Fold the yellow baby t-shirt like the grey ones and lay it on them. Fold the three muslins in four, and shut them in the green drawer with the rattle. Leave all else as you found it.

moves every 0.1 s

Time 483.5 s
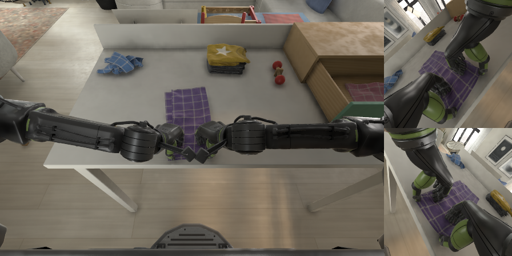C554 R514625324495600499452499588038t515520624i521574625m504572625r487574622l473575609e605570297 L489625323505600500469501405037t514480624i521428626m504428625r487426621l473425609e403561302 E500554

R500503499m500501500 L500504498i500499500
R500503499 Lm500498501
hold
Rm500502500 L500503498t501499500m500497501
Rt500501500
Rm501502501 L500502498i500499499
Lt502499500m500497501
Li500499500m500497501
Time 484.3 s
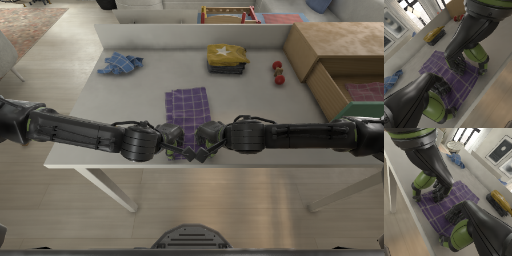C554 R514625324495600498452499588039t515520624i521574625m504573625r487574622l473575609e604571297 L489625323505600500470501405038t515479624i521426625m504428625r487426621l473425609e404561303 E500554

Rm500502501
hold
Lt501500500i500501500m500496501
Rt500506500i500495500m500497501r500495500l500495500 Lt500495500i500505500m500502501r500505500l500505500
Rt500505500m500496501 Lt500496500m500503501
Rt500506500i500495500m500495500r500495500l500495500 L500503499t500496500i500505500m500504500r500505500l500505500
Rt500505500i500495500m500495500r500495500l500495500 Lt500496500i500505500m500504500r500505500l500505500
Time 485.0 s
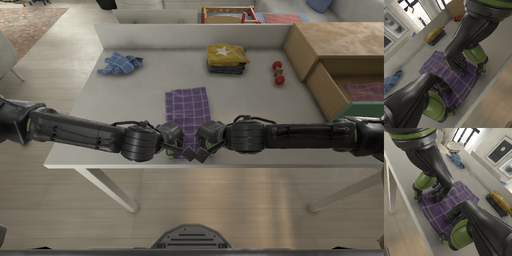C554 R514625324495600499452499587032t515523625i521569625m504569625r487569622l473570609e604571297 L489625324505600500470501405031t515476624i521431625m504430625r487431621l472429609e404561303 E500554

Ri500495500m500495500r500495500l500495500 Li500505500m500504500r500505500l500505500
Rt500506500i500495500m500495500r500495500l500495500 Lt500496500i500505500m500504501r500505500l500505500
R501502499t500507500i500495500m500495500r500495500l500496500 L499502498t500496500i500505500m500504501r500505500l500505500
Ri500495500m500495500r500495500l500496500 Lt500496500i500505500m500504500r500505500l500505500
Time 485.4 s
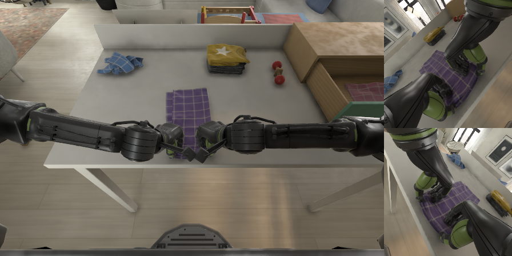C554 R514625324495600498451499587023t515525625i521562626m504564625r487562622l473564609e604570298 L489625323505600500469501405022t515472624i521437625m504435625r487437622l472436609e404561303 E500554

Rt500508499i500494500m500495500r500495500l500496500 L499503498t500496500i500505500m500504500r500505500l500505500
Rt500509499i500494500m500495500r500495500l500496500 L499503498t500496500i500505500m500504500r500505500l500505500
Rt500508499i500494500m500495500r500495500l500496500 Lt500495500i500506500m500504501r500505500l500505500
Rt500506500i500493500m500495500r500494500l500496500 Lt500495500i500507500m500504501r500505500l500505500
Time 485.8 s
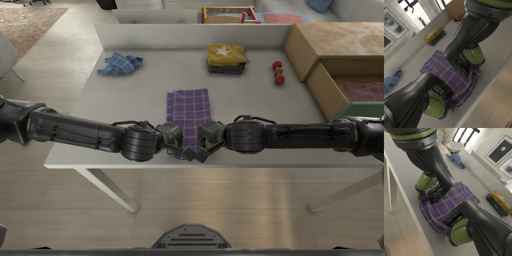C554 R514625324495600498452499587009t515534625i521556626m504558625r487556622l473559609e605570297 L489625324505600500469501405013t515468624i521442626m504439625r487444622l472442609e404561303 E500554

R501503498t500505500i500493499m500495500r500494500l500496500 L499503497499500500500t500495500i500507499m500505500r500505500l500505500
Rt500506500i500492498m500495500r500494500l500496500 Lt500495500i500508499m500505500r500505500l500505500
Rt500508499m499500500r500494500l500495500 Lt500494500i500507498m500505500r500505500l501506500
Rt500509499l500495500 Lt500493499i500506498m500499500r500505500
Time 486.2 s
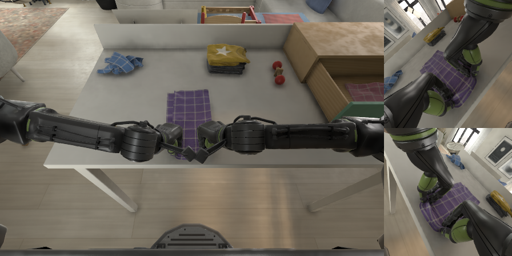C554 R513625324494600499451498587002t515536626i521550626m504555626r487550622l472554609e604571297 L490624323505600500469501405004t515465625i522448626m504444625r487450622l472449609e404561303 E500554

Rt502520492i499490496m500494497l500495500
Rt504535482i497481491m501489495 Lt502481493i498510496m500505498
Rt507546471i496474486m501485493 Lt504466483i497519491m500511496
Lt507456473i496526487m500514494
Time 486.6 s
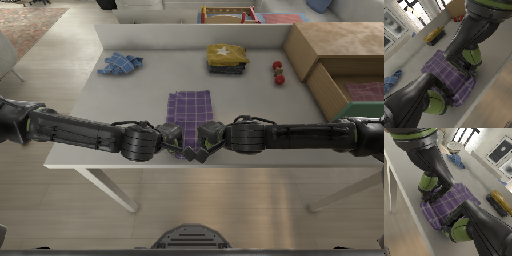C554 R514625324495600498451499587000t516540624i522551626m504552624r487547622l472549609e604571297 L490625323505600499469501405000t515461624i521448626m504445625r487453622l473451609e403561303 E500554

Rm501489495 Li497527486
Ri496473486
hold
Lm502510495
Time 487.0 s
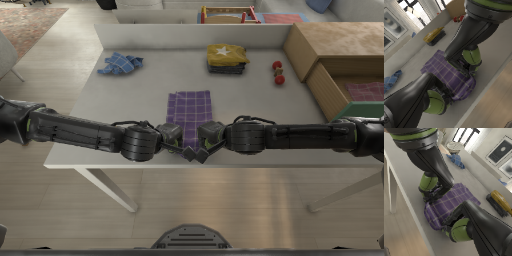C554 R513626324494600499451499587000t515540624i522551626m504551624r487546622l472549609e604571297 L490625323506600499469501405000t514458623i522447626m503447624r487454622l473451609e404561303 E500554

R501503499m501490495 Lr500499500
hold
Ri496473485
Rt507544472 L498504499
R502504499
L498503498
R502503499
hold
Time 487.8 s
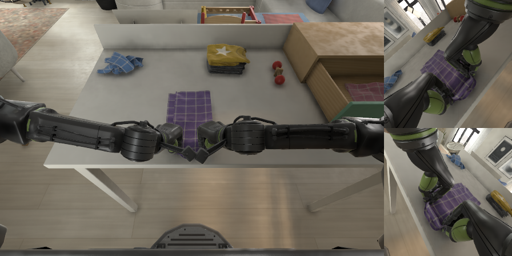C554 R513625324494600499451498587000t515541624i522551626m503550624r487546622l472549609e604571297 L490625323506600499469501405000t514458623i522447626m503447624r487453621l473451609e403561303 E500554

Rt506544473
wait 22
R501500499 L498500499
R501496499 L498496499
R501491500 L498491500
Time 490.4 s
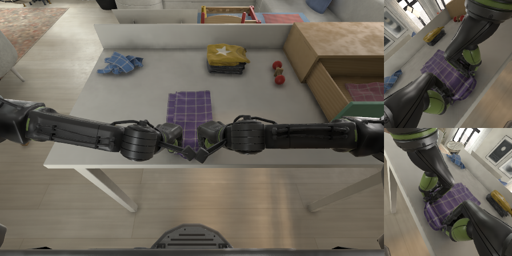C554 R513625324495600498452499587000t516542624i522552626m503550624r487546622l472549609e604570297 L490624323505600499469501405000t514457623i522446627m503448624r487453621l473451609e403561302 E500554

R501486501 L499486501t507461475i496529485
R501484502m502490495 L499484502
R501484504 L499484503
R501485506 L499485505
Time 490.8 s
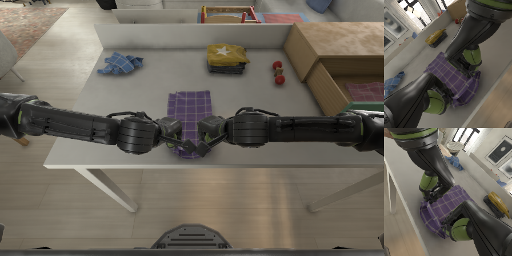C554 R514619325495600498452499587000t516543624i522553626m502549624r487547622l472549609e605567298 L489618324505600499469501405000t514457623i522446627m503448624r487453621l473451609e403557303 E500554

R501486507t506542473i495470484 L499486507
R501489506 L499489507
R501492505 L500492505
L500495502
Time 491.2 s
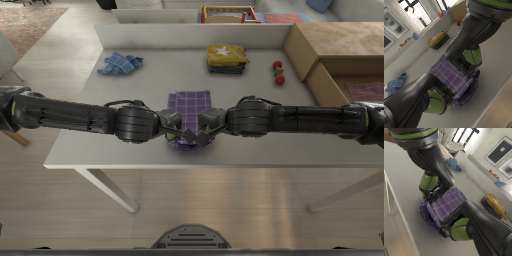C554 R514615327495600498452499588000t516543624i522553626m502549624r487547622l472549609e605564299 L489614327505600499470500405000t514456623i522446627m503448624r487453621l473451609e403554303 E500554

hold
R500498500
hold
hold
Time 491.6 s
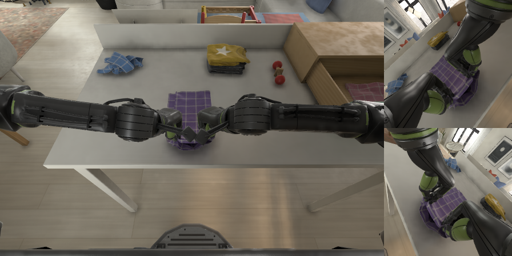C554 R514614328495600498452499588000t516543624i522553626m502549624r487547622l472549609e604564299 L489613327505600499469500405000t514457623i522446627m503448624r487453621l473451609e403554303 E500554

R501495502 L500496502
R501490505 L501491506500500499500
R501485510499501501500 L502485511e500489501
R501482514 L503483515500500499500e501487502
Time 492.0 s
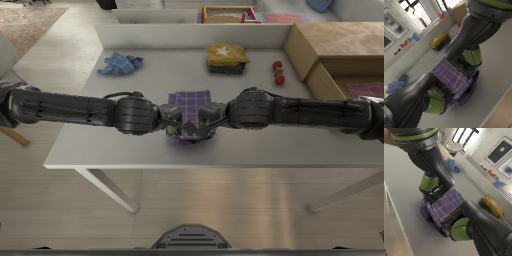C554 R514611331494600497452499588000t515543624i522553626m502549624r487547622l472549609e604562300 L490610330506600499470501405000t514457623i522446627m503448624r487453621l473451609e403552303 E500554

R501482517499501501500 L503483517499501498500e501488501
R501485518499501501500 L502485518
R500487519 L500487520500500499500
R499489519e495491505 L500489520
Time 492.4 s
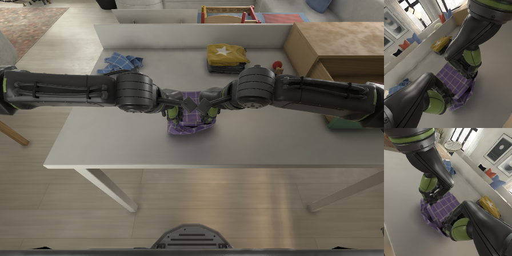C554 R514604339493600496453500588000t515544624i522553626m502549624r487547622l472549609e604558301 L491604338508600497469500405000t514457623i522446627m503448624r487453621l473451609e403547303 E500554

R499490521 L500491521
R500491522 L500492522
R500494523 L500494523
R500496523 L500495523
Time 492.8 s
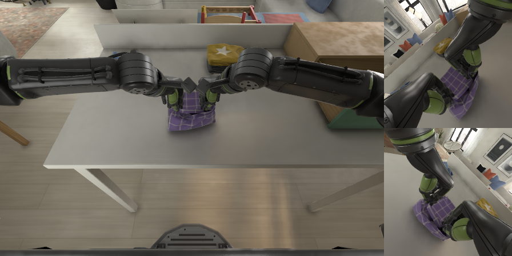C554 R514601347493600496453500588000t515544624i522553626m502549624r487547622l472549609e601556303 L491601347508600497469500405000t514456623i522446627m503448624r487453621l473451609e405546304 E500554

R500498523 L500498523
R500500523 L500501523
R500503522 L500504523e509499505
R500505522 L500505522e509499505
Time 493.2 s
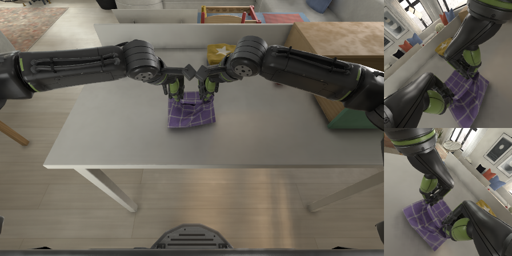C554 R514601359493600496453500588000t515544624i522553626m502549624r487547622l472549609e598556305 L491601359508600497469500405000t514456623i522446627m503448624r487453621l473451609e408546306 E500554

R500506522e489501506 L499505522e509503504
R500507521 L499507521
R500508520 L500508520
R500511519 L500511519
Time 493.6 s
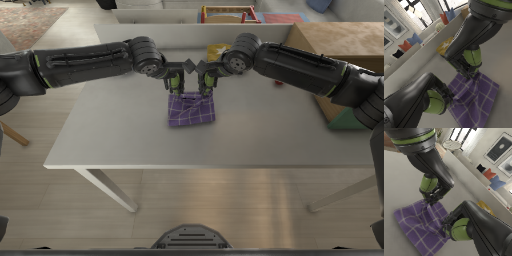C554 R514605369493600496453500588000t515544624i522553626m502549624r487547622l472549609e593557307 L491605368508600497469500405000t514456623i522446627m503448624r487453621l473451609e412548308 E500554

R500512518 L500512518
R500514517 L500513517
R500513513 L500512513
R500509509 L500509509
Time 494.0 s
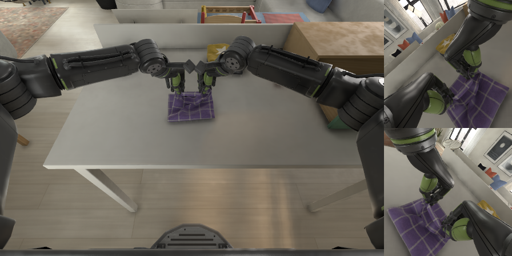C554 R514611376493600496453500588000t515544624i522553626m502549624r487547622l472549609e589560309 L491611376508600497469500405000t514456623i522446627m503448624r487453621l473451609e416552310 E500554

R500504503 L500504503
hold
hold
hold
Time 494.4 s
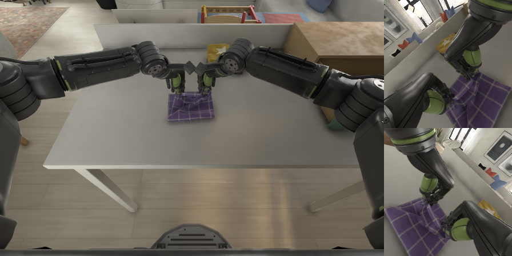C554 R514612377493600496453500588000t515544624i522553626m502549624r487547622l472549609e588561309 L491612377508600497469500405000t514456623i522446627m503448624r487453621l473451609e417553310 E500554

R500501502 L499501502
R500503505 L499503505
R499505507 L499505507
R499507508 L499506509
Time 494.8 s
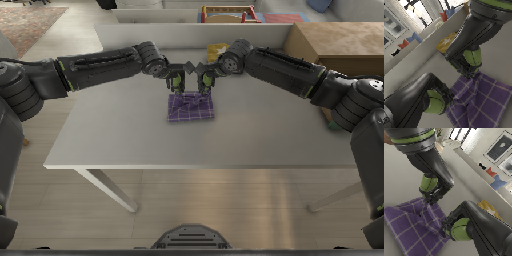C554 R514614379493600496453500588000t515544624i522553626m502549624r487547622l472549609e586562310 L491613379508600497469500405000t514456623i522446627m503448624r487453621l473451609e418554311 E500554

R499508508500500500500 L498507509
R500509507 L498508508
R500509507 L499509507
R500509506 L500509507
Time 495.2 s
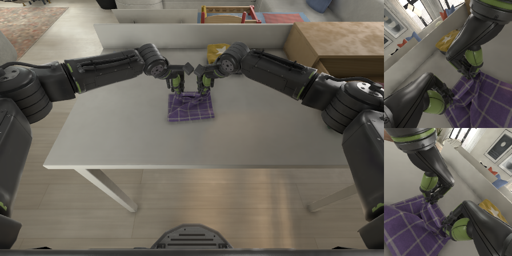C554 R514618383493600496453500588000t515544624i522553626m502549624r487547622l472549609e583564310 L490618383508600497469500405000t514456623i522446627m503448624r487453621l473451609e421556311 E500554

R501508505 L500507505
R501506503 L500505503
R500502501 L500502501
L500500499
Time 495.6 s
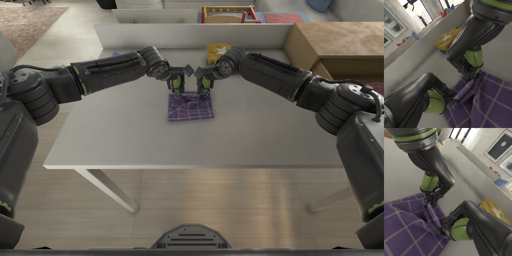C554 R514621385493600496453500588000t515544624i522553626m502549624r487547622l472549609e581565311 L490620385509600497469500405000t514456623i522446627m503448624r487453621l473451609e423558312 E500554

hold
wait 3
Rt505536478i496474487m503494496r500503500l499503501 Lt506467480i496525488m501506496r500497501l499497501
Rt502512493i498494496m502507500r500512501l497512502 Lt503489494i498506496m501493500r499487502l497485502
Rt500482501i499518500m500518501r499526501l498524501 Lt501518501i499482500m501478501r499470502l498473501
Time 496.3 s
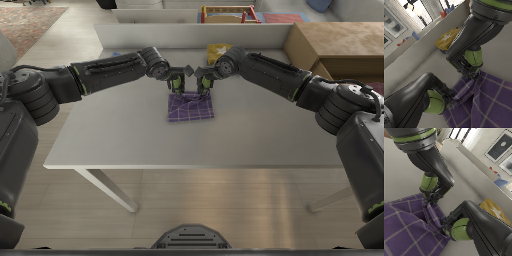C554 R514621385493600496453500588000t515544623i522554626m504552624r487551622l471553610e581565311 L490620385508600497469500405000t514456623i522446627m503446624r487449623l471446611e423558312 E500554

Rt500470501i499523500m500522501r500526501l500524500 Lt501530502i499480499m501475501r500470500l501473499
Rt501466502i499523499m501518501r501516499l501516499 Lt501533503i499475499m500481501r501482498
Rt500482500i500513499m501514500r501510498l501510499 Lt500517501i499487499r501494498l502492498
Rt500495500i500505499l502506499 Lt500505500m500498501
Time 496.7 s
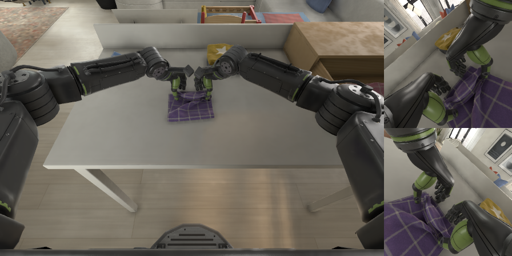C554 R514621385493600496453500588049t515513624i521578625m504576625r488576622l471578610e581565311 L490620385508600497469500405051t515487625i521421625m504421625r487421622l472420610e423558312 E500554

Rt500501500m500504500 Lt500499500
Li501501500m500501500
hold
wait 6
R500499500 L499499500
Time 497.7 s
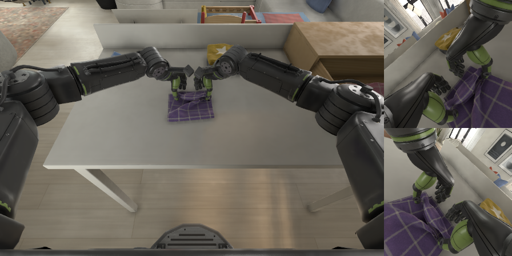C554 R514621385493600496453500588051t515514624i521579625m504580625r488580621l473582609e581565311 L490620385508600497469500405050t515486625i521421625m504421626r487421622l473419609e423558312 E500554

R500500503 L498500503
R501501506 L497501506
R502502508 L496501508
R502501509 L495501510
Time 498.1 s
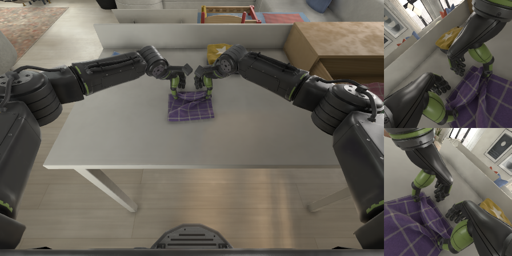C554 R514622388493600496453500588051t515514624i521579625m504580625r488580621l473582609e579566311 L489621388508600497469500405050t515486625i521421625m504421626r487421622l473419609e424559312 E500554

R501500510 L495500511
R502499511500500500500 L494499511
R502499512 L494499511
R503497512 L494497511
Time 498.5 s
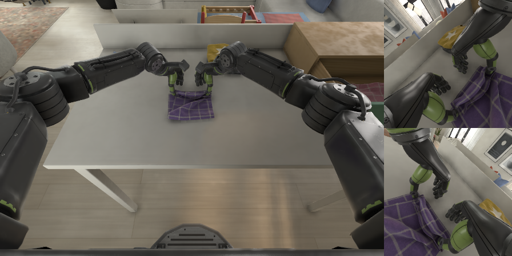C554 R515622394493600496453500588051t515514624i521579625m504580625r488580621l473582609e574566312 L487621393509600497469500405050t515486625i521421625m504421626r487421622l473418609e427560313 E500554

R502494510 L495494511
R502489508 L496490508e509493504
R501484504e493490504 L498484504e505491503
R503478499 L496478500
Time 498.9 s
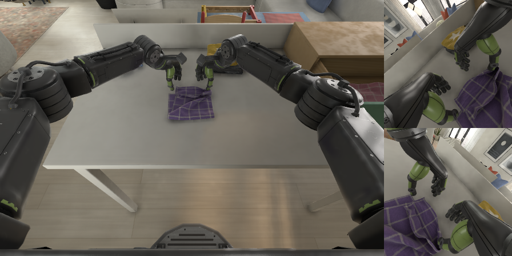C554 R516618397493600496453500588051t515514624i521579625m504580625r488580621l473582609e570563313 L485618397509600497469500405050t515486625i521421625m504421626r487421622l473418609e429557313 E500554

R507473494 L493474494
R510471487 L490471487
R511470480 L490470480
R511471473 L490472473
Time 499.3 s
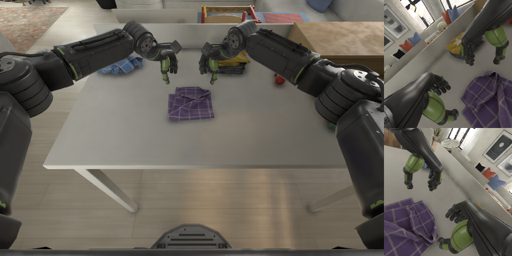C554 R519607393493600496453500588051t515514624i521579625m504580625r488580621l473582609e580558312 L481606393508600498469500405050t515486625i521421625m504421626r487420622l473418609e421551311 E500554

R510474468 L491474468e471483489
R508477468 L492477468
R506481471e522488491 L494481470
R504488479e514491494 L496488479
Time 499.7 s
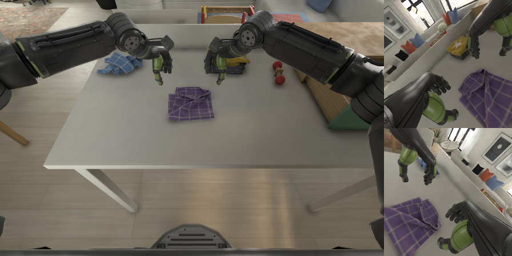C554 R523597380493600497453499588051t515514624i521579625m504580625r488580621l473582609e593553308 L478597380508600498469501405050t515486625i521421625m504421626r487420622l473418609e408545306 E500554

R502494490e504499498 L498494490
Re500500500
hold
hold
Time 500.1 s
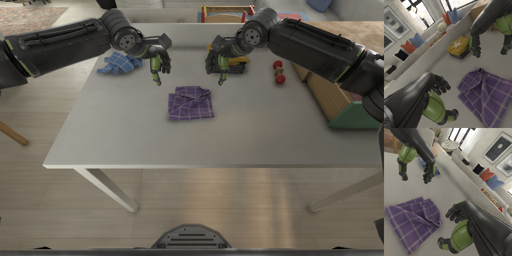C554 R523596378493600496453500588051t515514624i521579625m504580625r488580621l473582609e595552307 L477595378508600497469500405050t515486625i521421625m504421626r487420622l473418609e407544305 E500554

hold
hold
R498501493t500506500i500495500m500495500r500495500l500496500 L503501492t500495500i500505500m500505500r500505500l500506500
R496504487500501500500 L507504485500499500500
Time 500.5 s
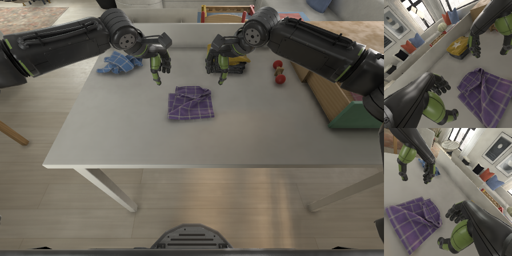C554 R523595377493600496453500588049t515515624i521578625m504579625r488579621l473581609e595552307 L478595377508600497469500405048t516485625i521422625m504422626r487422622l473420609e407544305 E500554

R494507481t500505500i500495500m500495500r500495500l500496500 L510507478501498500500t499495500i500505500m500505500r500505500l500506500e498499499
R493510478500502500500t499500500i500500501m500501500r500496500l500496500 L512510474501498500500t500499500i500501500m500501500r500503500
R492513478t500510498i500495499m500498499 L513513474500498500500t500491498i499505499m500503499l500501500
R492516480500502500500t500503500i500497500m500497500 L512517476500498500500t500498500i500502500m500502500
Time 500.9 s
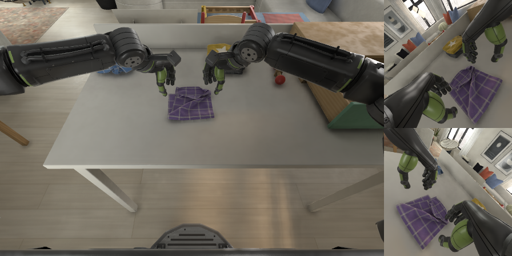C554 R520601369493600496455500590039t515521624i521574626m504575625r488573621l473575609e597554305 L482600367508600498472501404037t515479624i521427625m504427625r487427622l472426609e405546304 E500554

R492517484t501510498i500493499m500496500 L511518481500498500500t500492499i500504500m500503500r500501500
R492519486500502500500t500497501i500500501m500499501 L510519484500498500500t500502500i500499500m500500501
R492522488 L509522487t500502500i500499500m500499500
R493523490i500503500 L508523490m500499500
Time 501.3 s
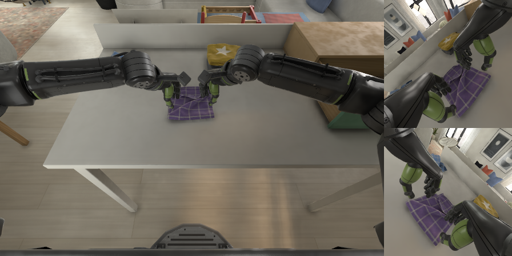C554 R517610363493600497458500591033t515524624i521571626m504572625r488572621l473575609e597559305 L487609361508600499474501403033t515476624i521429625m504428626r487428622l472426609e406550305 E500554

R494521493 L506521493e506509503
R496516496 L504516496
R498508498 L502508498
hold
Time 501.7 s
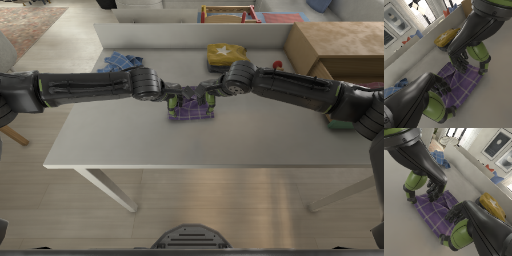C554 R515617361493600496458500591036t515522625i521572625m504572626r488572621l473575609e596563305 L489616359508600499474501403035t515478624i521428625m504428625r487428622l472426609e408554306 E500554

hold
hold
hold
R500504498 L500504499
R500510497 L500510499
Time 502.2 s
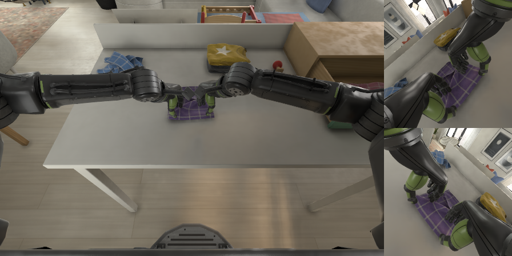C554 R515618361493600497458500591036t515522625i521572625m504572626r488572621l473575609e596563305 L489617359508600499474501403035t515478624i521428625m504428625r487428622l472426609e408554306 E500554

R500513497 L500513498
R501512497 L500512498
R501507498 L500506499
L500502499
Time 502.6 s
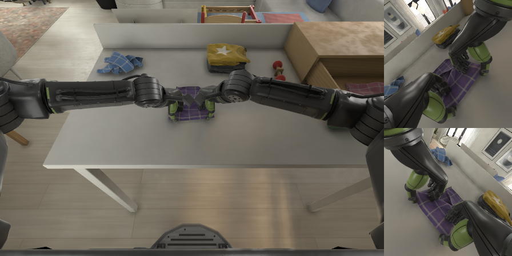C554 R515623360493600496458500591036t515522625i521572625m504572626r488572621l473575609e596566304 L489622359508600499474501403035t515478624i521428625m504428625r487428622l472426609e409557306 E500554

L500499499
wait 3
R499501499 L500501499
R499506498 L500505499
R499508498 L500507499
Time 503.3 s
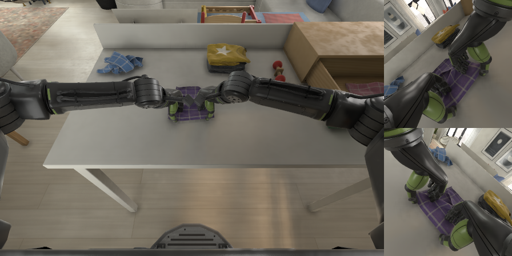C554 R515624360493600496458500591036t515522625i521572625m504572626r488572621l473575609e596567304 L489623359508600499474501403035t515478624i521428625m504428625r487428622l472426609e409558306 E500554

R499506499 L500505499
R500504498 L500504498
R500504498 L500504498
hold
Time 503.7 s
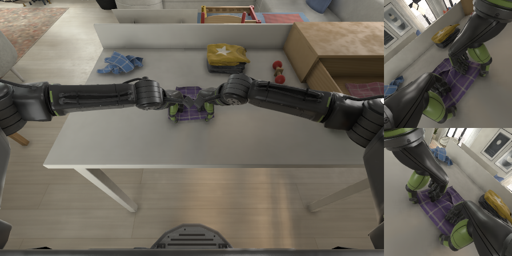C554 R514625361492600497458499591035t515522625i521572625m504571624r488572621l473575609e596568304 L489624359508600500474502403034t515478624i521428625m504429624r487428622l472426609e409559306 E500554

R500504498499500500500
Lm500498501
L500504498
Rm500502502
Lm500497502
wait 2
Rm500503502 Lm500496502
R500504498499500500500 L500504497499500500500m500496503
R500504498500500500500 L500504497500500500500
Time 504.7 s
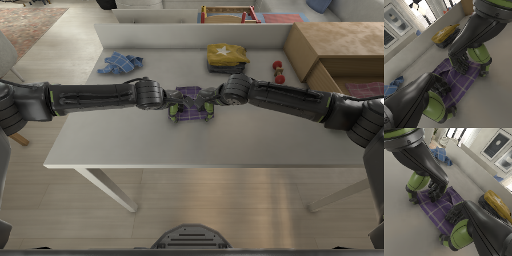C554 R514625361492600498458499591035t515522625i521572625m504571625r488572621l473575609e596568304 L489624360508600500474502403034t515478624i521428625m504429624r487428622l472426609e409559306 E500554

hold
R501503498m500504502
L500504498m500495502
R500504498m500504502
L500504498499500500500
Rm500505503
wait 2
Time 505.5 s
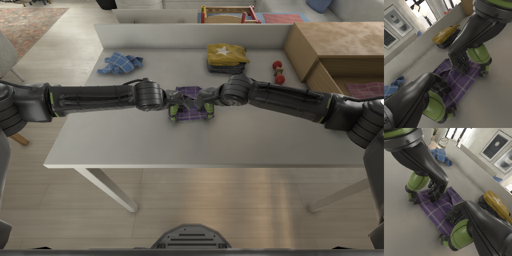C554 R514625361492600499458497591035t515522625i521572625m504571625r488572621l473575609e596568304 L489624360509600502475504403034t515478624i521428625m504429625r487428622l472426609e409559306 E500554

R500504498499500500500 Lm500494502
R501504498500500501500m500506502 L499504498500500499500
hold
L500503498
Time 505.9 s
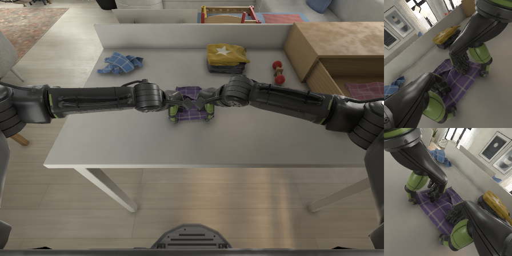C554 R514625361491600500458496591035t515522625i521572625m504571626r488572621l473575609e596568304 L489624360509600503475505403035t515478624i521428625m504428625r487428622l472426609e408560306 E500554

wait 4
R500503498m500506501
R500503498500500500500 L500504499500501500500m499495502
Rt499500499 Lm499495503
R500504499 L499503498500500500500
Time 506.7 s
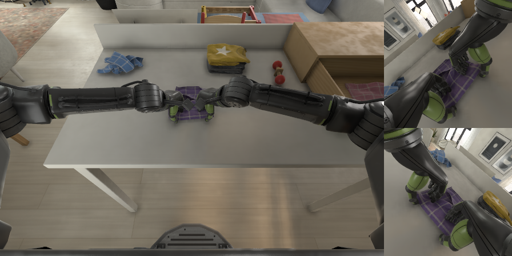C554 R514625361491600501458496591037t515522624i521572625m504574626r488572621l473575609e597569304 L489624360510599503474506404035t515478624i521428625m503428625r487428622l472426609e408560306 E500554

hold
Rm500503501 Lm500495502
hold
R501503499t500501501m500502502
Lm501495501
hold
Rm500501501
hold
L499504499500500500500m500496501
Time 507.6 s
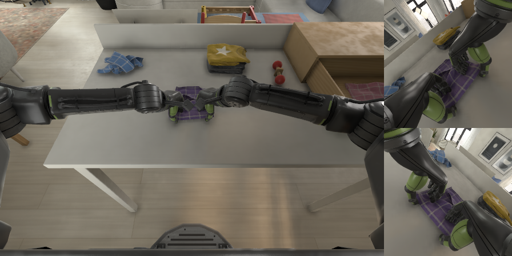C554 R514625361491600501458495591036t515522625i521572625m504573626r488572621l473575609e597569304 L489624359510599504474506404035t515478624i521428625m504427626r487428622l472426609e408560306 E500554

Lm500497501
Rt500501500 L499503498500500500500
Rm500501500 Lm499498501
Rm500500501 Lt499501501
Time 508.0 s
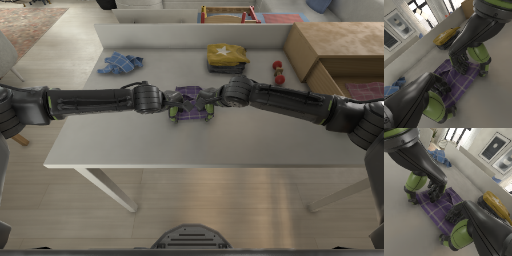C554 R514625361491600500458496591036t515522625i521572625m504573626r488572621l473575609e597569304 L489624359510599505474507404035t515477624i521428625m504426626r487428622l472426609e408560305 E500554

Rm500500501 Lm499499501
Rm500500501
Rm499500500 Lm500500501
Rt500506499i500496500m500494499r500496500l500496500 L499504499t500495500i500504500m500506499r500505500l500505500
R500504498 Lm500507499
Rt500506500i500496500m500494500r500496500l500496500 L500504499t500494499i500504500m500507499r500506500l500505500
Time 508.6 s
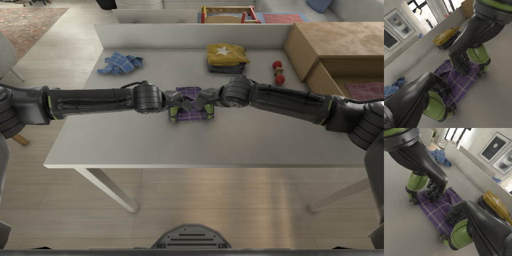C554 R514625361491600501458496591029t515525624i521569625m504569625r488569621l473572609e597569304 L489624359510599505474507404031t515477625i521431625m504431626r487432622l472429609e408560305 E500554

Ri500496500m500496500r500496500l500495500 L500503499t500493499i500504500m500506499r500505500l500505500
Rt500504500i500496500m500496500r500496500l500495500 Li500504500m500505500r500506500l500505500
Rt500505500i500496500m500495500r500496500l500495500 Li500504500m500505500r500506500l500505500
Rt500506499i500496500r500496500l500495500 L499503499t500496500i500504500m500504500r500506500l500505500
